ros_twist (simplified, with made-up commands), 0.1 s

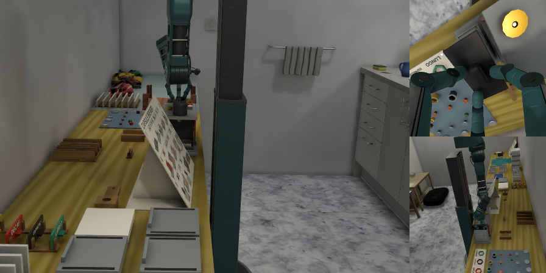R 81 -293 177, 0 2 -100, 86 51 1, 41, tips 0 -27 152, 25 14 152, -26 15 152. Base. Camera 46 1908 620, -4 -96 -27, -100 3 3

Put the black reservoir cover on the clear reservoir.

twist: {linear: {x: 0.000, y: 0.000, z: 0.000}, angular: {x: 0.00, y: 0.00, z: 0.00}}
gripper: {position: 0.030}
thumb: {thumb_x: 0.000, thumb_y: 0.036, thumb_z: -0.015}
index: {index_x: -0.054, index_y: -0.035, index_z: -0.020}
middle: {middle_x: 0.054, middle_y: -0.035, middle_z: -0.021}
cmd_vel: {linear: {x: 0.000, y: 0.000}, angular: {z: 0.00}}
